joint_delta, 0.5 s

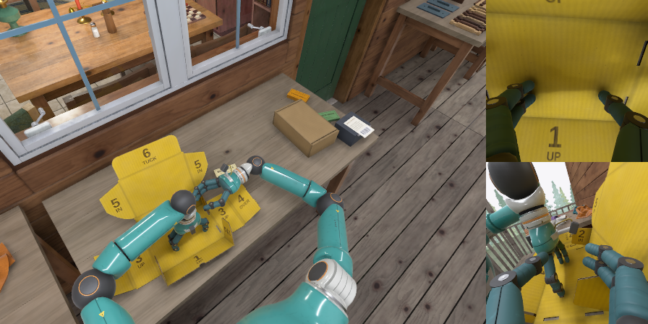R joints 68 67 -23 92 -31 62 -150, 553 -129 117, 0 100 -9, 96 -3 -27, 53, tips 0 -37 145, 12 35 146, -12 32 147. L joints 128 35 -78 87 -84 90 -14, 509 -45 18, 1 1 -100, -7 -100 -1, 97, tips 0 57 145, 12 -57 147, -12 -57 147. Torso joints 269. Base. Camera 75 113 1006, 47 -40 -79, -61 -79 4

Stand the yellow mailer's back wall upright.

R440513525559511473492499t500500499i500500500m500500500 L494494490493493499502485t500497501i500499500m500503501 B500500500
